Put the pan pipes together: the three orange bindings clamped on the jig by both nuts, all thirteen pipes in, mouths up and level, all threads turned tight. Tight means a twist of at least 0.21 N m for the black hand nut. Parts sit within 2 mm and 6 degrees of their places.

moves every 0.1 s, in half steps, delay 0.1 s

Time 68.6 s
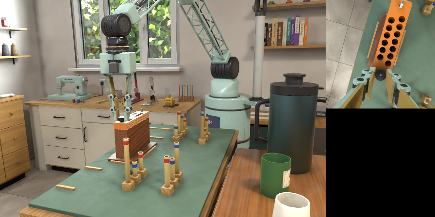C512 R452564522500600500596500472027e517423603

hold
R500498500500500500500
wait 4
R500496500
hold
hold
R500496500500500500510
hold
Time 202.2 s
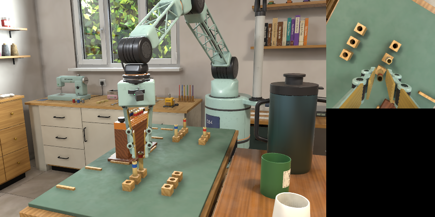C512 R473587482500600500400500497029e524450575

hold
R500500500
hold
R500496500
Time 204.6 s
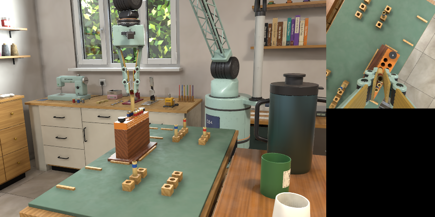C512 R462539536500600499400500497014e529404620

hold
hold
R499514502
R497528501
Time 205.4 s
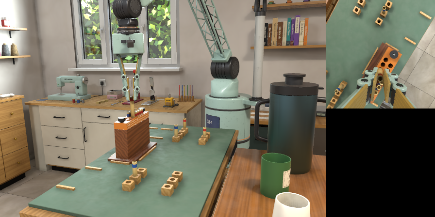C512 R462547536500600500400500497014e527407618

R500570500
R500562500
R500546500
R500530500
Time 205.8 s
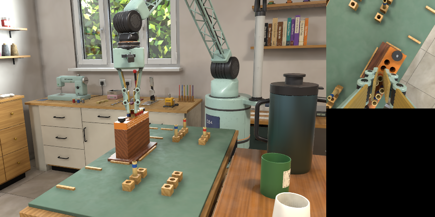C512 R462561536500600500400500497014e524411613

R500512500
hold
hold
R500502500500500500510
R500502500500500500507
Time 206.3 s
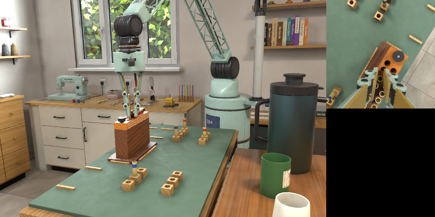C512 R462563536500600500400500497014e523412612

hold
hold
R500490500
R500474500
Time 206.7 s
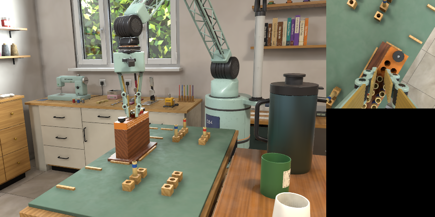C512 R462564536500600500400500497021e523412612

R509460509500504500500
R523454520500512500500
R543466539500522500508
R565486559500532500500
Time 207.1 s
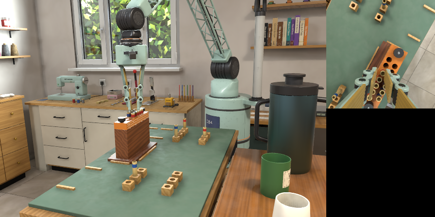C512 R465556539500600499400500503021e526408616

R577506571500536500500
R580514573501538498500
R580518573504538497500
R580520573504540497500
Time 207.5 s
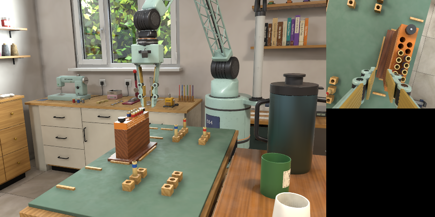C512 R480557553498600498404499528029e536398625

R579524574502538496500
R576530573502538496500
R572544566503536495500
R567558559504532495500
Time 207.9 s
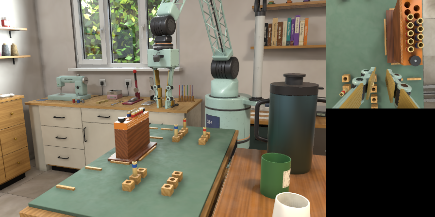C512 R496563568498600498416499554029e544391633

R552568548504524497500
R535572533502516496500
R520562519502510496500
R507546508
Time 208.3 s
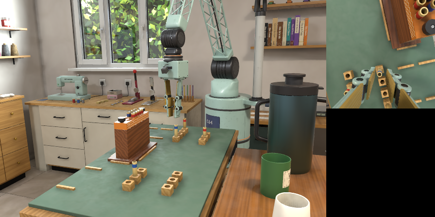C512 R506577577499600499425500566029e545392631

R504524502
R500510500
R500502500500500500500
hold
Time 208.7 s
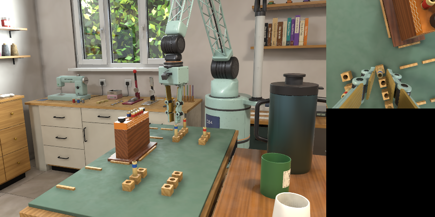C512 R507582577500600500426500567029e542395626

hold
R500518500
R500532500
R500538500
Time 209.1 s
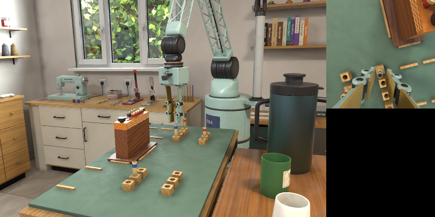C512 R507583577500600500426500567029e541396626

R500528500
R502514501
hold
R500498500
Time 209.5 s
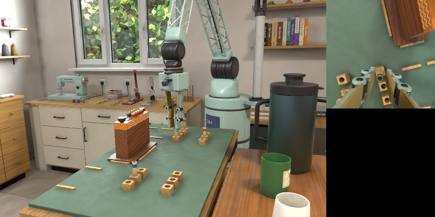C512 R507588577500600500426500567029e538399622

R498500499500500500478
hold
hold
hold
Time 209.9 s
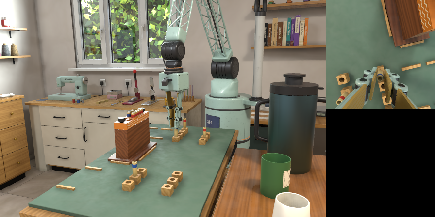C512 R507588577500600500426500567015e538399622

hold
hold
R500496500
R500480500
R500458500
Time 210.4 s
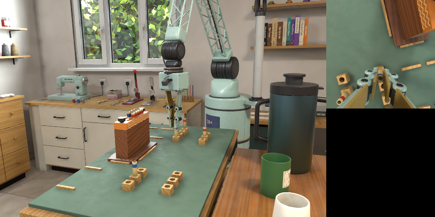C512 R507588577500600500426500567014e538399622

R498426499
R494402495
R482390487
R468392475
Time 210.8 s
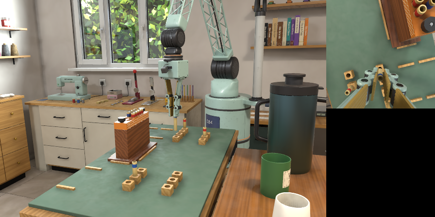C512 R506571576499600499426500567014e545392631

R451404463
R440416455
R427430444
R421442439
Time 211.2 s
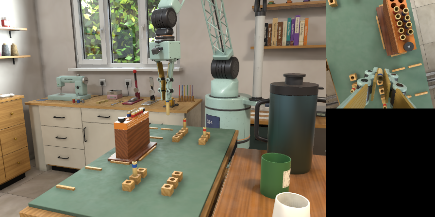C512 R496552569501600500426500567014e548388639

R416450434
R413458433
R411462432
R409464431
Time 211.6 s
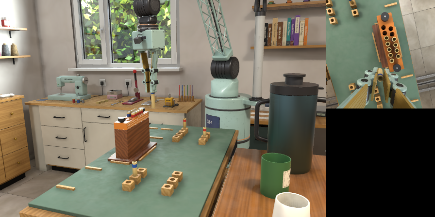C512 R479541556501600501426501567014e541392634

R409468431
R411476432
R421502439
R435524450
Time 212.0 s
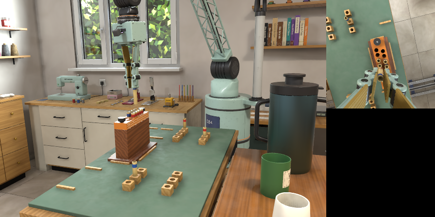C512 R460535542502600501426500567014e530401625

R459536469
R482532487
R496520498
hold
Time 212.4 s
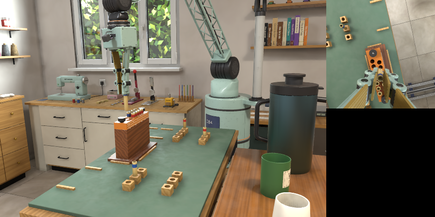C512 R453541537501600501426500567014e523409618

hold
hold
R498512499
R496526498
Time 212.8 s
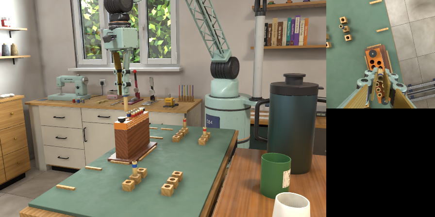C512 R453541537500600500426500567014e524408618

R496538498
R500542500
R502550501
R500558500
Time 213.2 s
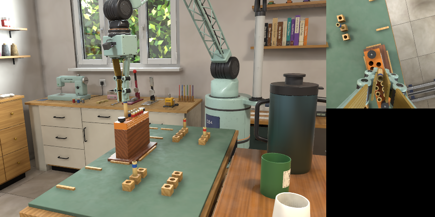C512 R453549537500600500426500567014e522410616

R500562500
R500558500
R500546500
R500528500
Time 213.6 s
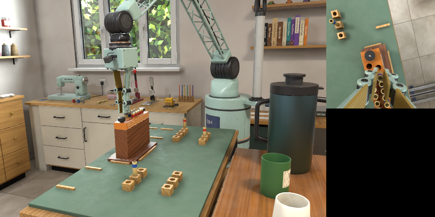C512 R453561537501600500426500567014e519414613

R500510500
hold
R500502500502500501500
hold
